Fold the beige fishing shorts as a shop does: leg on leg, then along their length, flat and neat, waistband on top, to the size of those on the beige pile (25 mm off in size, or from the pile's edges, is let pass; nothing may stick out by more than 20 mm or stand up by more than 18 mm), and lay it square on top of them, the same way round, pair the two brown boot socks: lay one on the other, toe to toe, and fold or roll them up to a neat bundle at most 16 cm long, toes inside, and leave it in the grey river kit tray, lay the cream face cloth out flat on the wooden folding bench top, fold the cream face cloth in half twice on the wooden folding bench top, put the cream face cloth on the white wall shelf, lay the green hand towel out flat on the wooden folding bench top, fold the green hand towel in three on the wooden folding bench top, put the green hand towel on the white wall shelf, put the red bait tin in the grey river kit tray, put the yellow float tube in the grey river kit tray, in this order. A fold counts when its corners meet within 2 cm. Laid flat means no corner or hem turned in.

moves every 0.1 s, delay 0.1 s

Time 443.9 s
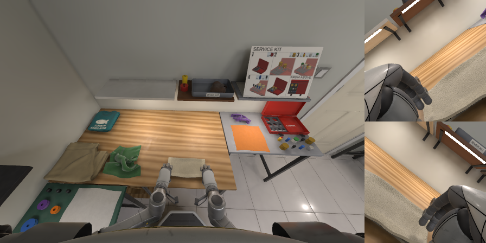C548 R534700317499591542498458591034t514526634i525576635m506576635r489576631e583639206 L479700320504591542492542410034t514475634i525424635m506424636r489424631e404640232 E500548

R499498494 L500498494
R499499493 L499498493
R500499493 L499499493
R500499493 L499499493
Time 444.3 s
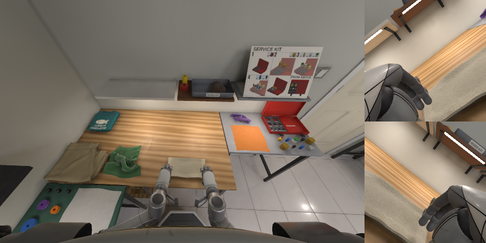C548 R533699315499591542498458591034t514526634i525576635m506576635r489576631e583638204 L479699318504591542492542410034t514475634i525424635m506424636r489424631e404639230 E500548

R500498493 L500499494
R499498494 L500499494
R499497493 L500497493
R500495492e505497495 L499494492
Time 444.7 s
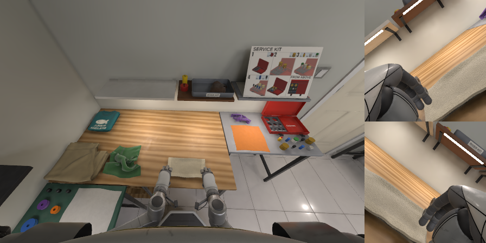C548 R533699313499591542498458591034t514526634i525576635m506576635r489576631e583638202 L479699316504591542492542410034t514475634i525424635m506424636r489424631e404639228 E500548

R501492491 L499492491
R500491490 L499491490e494497495
R500491490 L499491491
R500491491 L498491491
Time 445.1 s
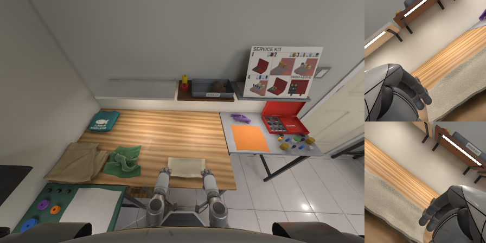C548 R533696309499591542498458591034t514526634i525576635m506576635r489576631e585636198 L478696312504591542492542410034t514475634i525424635m506424636r489424631e401638225 E500548

R500492491 L498491491
R500491491 L499492491
R500493493 L499493492
R500496496
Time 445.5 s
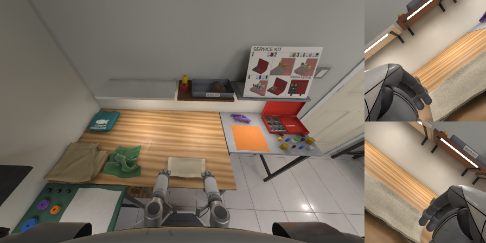C548 R533693306499591542498458591034t514526634i525576635m506576635r489576631e585634195 L478693308504591542492542410034t514475634i525424635m506424636r489424631e400637223 E500548

hold
hold
hold
hold
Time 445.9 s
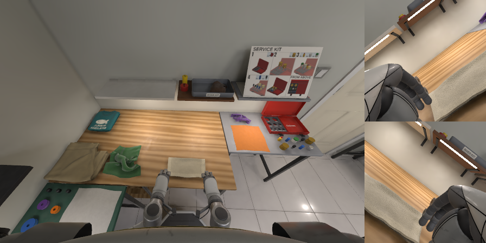C548 R533692305499591542498458591034t514526634i525576635m506576635r489576631e585634194 L477692307504591542492542410034t514475634i525424635m506424636r489424631e400636222 E500548

R498498501499497500500t500498500i500502500m500502500r500503500 L498498499
R496496503499495500500t499494500i500506500m500506500r500506500 L495496498501501500500
R494494506498492499500t499491500i500509500m500509500r500509500 L492495497
R492493508496489499500t498489500i500510500m500510500r500510500 L489494497501501500500
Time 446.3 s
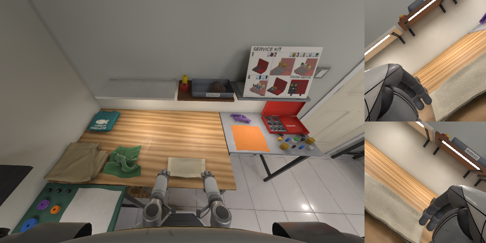C548 R532691305498591541495459591039t514524634i525578635m506578635r489579631e587634195 L476691307504591542492542410034t514475634i525424635m506424636r489424631e398636222 E500548

R491493509496488499500t498489500i500510500m500511500r500511500 L488493497501502500500
R492494509496488499500t498489500i500511500m500511500r500511500 L488494497502502500500
R492494509496488499500t498489500i500511500m500511500r500511500 L489494497
R491495509496488499500t498489500i500511500m500511500r500511500 L489494497501502500500e485491501
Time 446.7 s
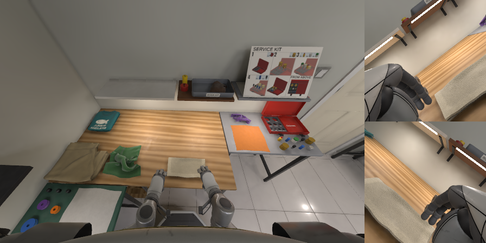C548 R529689309493593536479464591066t512510634i525592635m506592635r489592632e595635204 L472688306505590544490544411034t514475634i525424635m506424636r489424631e393633220 E500548

R491495508496488499500t498489500i500511500m500511500r500511500 L489493497501502499500e484490502
R491496509495488499500t498490500i500508501m500511500r500511500 L489494497502502499500
R492497509495488499500t499491499i500509500m500510500r500510500 L489494497
R492498509496488499500i500506499 L489494497501501500500
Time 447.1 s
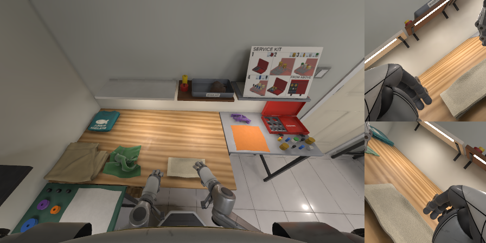C548 R525687312489595528462470588095t510495634i525606636m506606635r489607632e605634220 L467686305507589545488546412034t514475634i525424635m506424636r489424631e387629220 E500548

R491498509496488498500 L489494497501502500500
R490499509496488497500 L489494496502502500500
R490499510497488497500t500499500 L488494496
R489500511497488497500 L488494496501501500500
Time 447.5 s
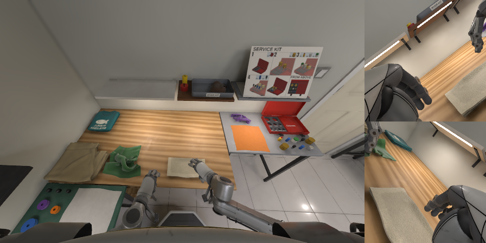C548 R520687316488597520446476581104t509490633i525612635m506613635r489613632e612631237 L462683304508588547486547413034t514475634i525424635m506424636r489424631e382625219 E500548

R488500511497488497500 L488494496501501500500
R488501511496488497500e504487547 L488494496502501500500
R488502511496488497500e502486548 L487493496502501500500
R488502511497489497500e499486545 L488493496501502500500
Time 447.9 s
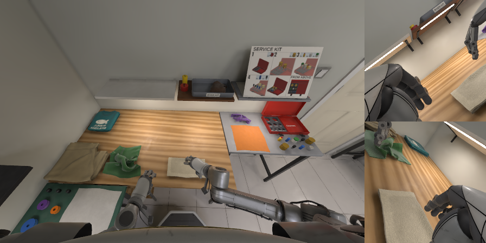C548 R516688321490598514432483571104t509490633i525612635m506613635r489613632e614627256 L457681303509587548485549414034t514475634i525424635m506424636r489424631e377620218 E500548

R488503511497489497500e497485543 L488494496501501499500
R489503510497488497500e495484542 L489495496502501499500
R490504509497488496500 L490495496
R491505508496488496500 L491496497501501500500
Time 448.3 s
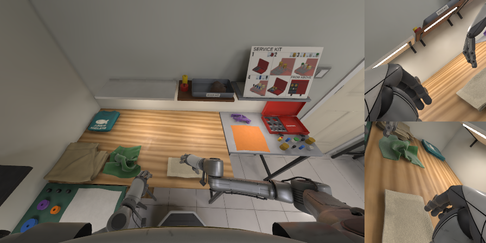C548 R511690325493599508420489559104t509490633i525612635m506613635r489613632e613621274 L452679301510586550484551415034t514475634i525424635m506424636r489424631e372615217 E500548

R493506506496488497500 L494496497501502500500
R494506505497489497500 L495497498
R496507503497490497500 L497498498501501500500
R498509501497491498500 L498499498502501500500
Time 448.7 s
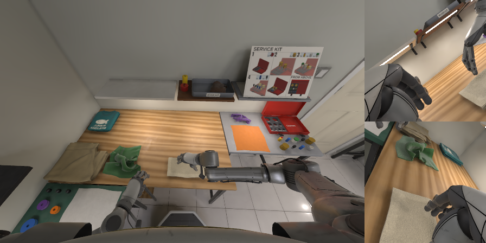C548 R508693328498600503411497545104t509490633i525612635m506613635r489613632e610614289 L449677300511586550482552416034t514475634i525424635m506424636r489424631e369612217 E500548

R500511500498495499500
R501510500
R501506499500500500500
hold
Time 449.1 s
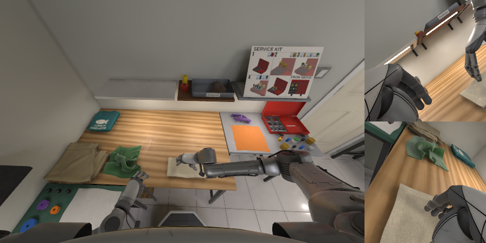C548 R507698328500600500407500537104t509490633i525612635m506613635r489613632e607611294 L448677300512585552481553417034t514475634i525424635m506424636r489424631e368611217 E500548

R500500499
hold
hold
R501500499
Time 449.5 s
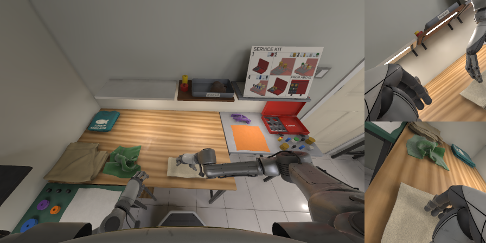C548 R507698328500600500407500537104t509490633i525612635m506613635r489613632e606612294 L448677300512585552481553417034t514475634i525424635m506424636r489424631e368611217 E500548

R501501499
R501503499
R500504499
R500504499
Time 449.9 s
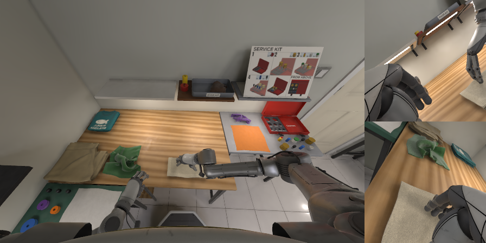C548 R507699328500600500407500537104t509490633i525612635m506613635r489613632e606612294 L448677300512585552481553417034t514475634i525424635m506424636r489424631e368611217 E500548

R500504500
R501504500
R501504499
R501503499
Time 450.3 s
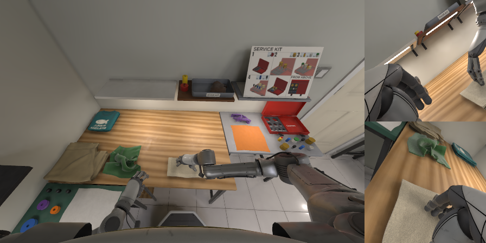C548 R507701329500600500407500537104t509490633i525612635m506613635r489613632e605613294 L448677300512585552481553417034t514475634i525424635m506424636r489424631e368611217 E500548

hold
R501501499
hold
hold
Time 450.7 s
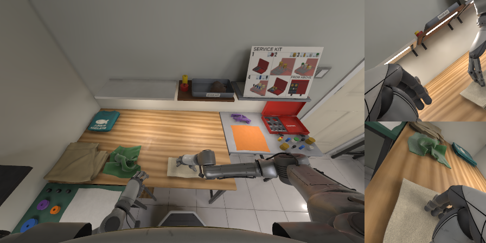C548 R507702329500600500407500537104t509490633i525612635m506613635r489613632e605614293 L448677300512585552481553417034t514475634i525424635m506424636r489424631e368611217 E500548

hold
R500501499
R500502499
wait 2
R501501499500501500500
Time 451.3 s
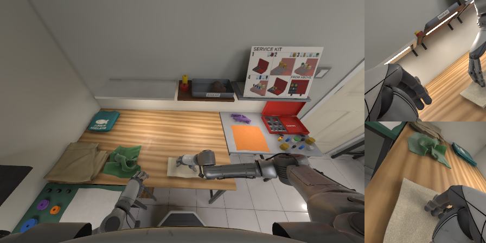C548 R507702329499600500407499537104t509489633i525612635m506613635r489613632e605614293 L448677300512585552481553417034t514475634i525424635m506424636r489424631e368611217 E500548

R501501499500503500500m501500500
R501501498500506499500t500501500
R500501498500507499500
R500501498500508500500m499499501
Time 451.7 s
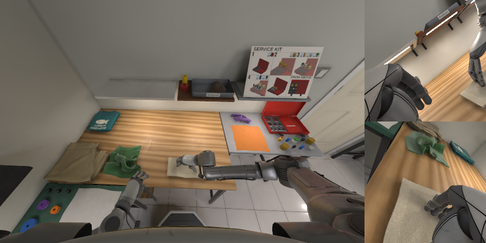C548 R507702328499600500409499541104t509490633i525612635m507613635r489613632e605616291 L448677300512585552481553417034t514475634i525424635m506424636r489424631e368611217 E500548

R500501499500508500500
R501501498500508499500i499498500
R501501499500509499500i499497501m499498501
R501501499500509500500i499496501m499498500
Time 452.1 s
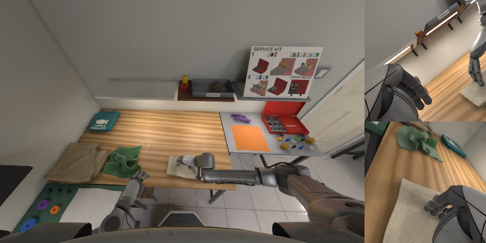C548 R507702328500600500415499552104t509490633i525612635m507614635r489613632e604621283 L448677300512585552481553417034t514475634i525424635m506424636r489424631e368611217 E500548

R501501498500509500500i500496501m499498500
R501501498500508499500i500495501m499498500
R501501498500508499500i500495501m499498500
R501501498500508499500i500495501
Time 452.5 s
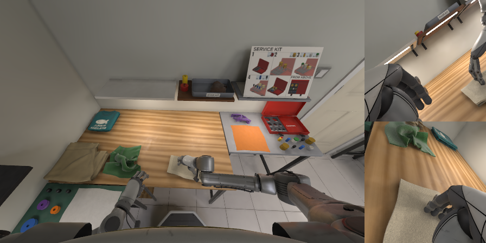C548 R507702328499600500420499561104t509490633i525609635m507613635r489613632e604625279 L448677300512585552481553417034t514475634i525424635m506424636r489424631e368611217 E500548

R501501498500508499500i500494502
R501501498500509500500i500494502
R501501499500509500500i499494502
R501501499500509499500t500501500m498501501
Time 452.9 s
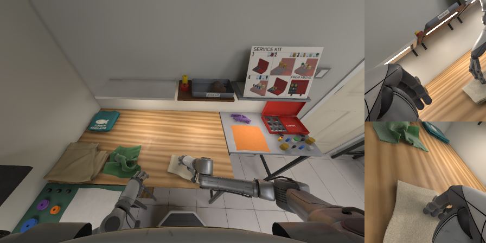C548 R507702328499600500428499569102t509490633i525605637m507611635r489613632e602629273 L448677300512585552481553417034t514475634i525424635m506424636r489424631e368611217 E500548

R501501498499508499500e494506492
R501502498500507499500t500502500i500498500
R501502499500505499500t500502500i500499500m499502500
Rt500503500i500500499
